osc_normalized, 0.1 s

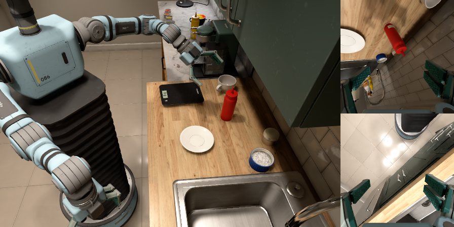R 553 -212 1067, 0 0 -100, 0 100 0, 120. L 476 459 1149, 78 19 -60, 9 91 41, 120. Camera 870 -276 1730, -46 54 -71, 76 65 0

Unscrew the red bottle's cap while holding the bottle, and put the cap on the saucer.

[0.000, 0.000, 0.000, 0.000, 0.000, 0.000, -1.00, -0.001, 0.027, -0.090, -0.138, -0.049, 0.131, -1.00]
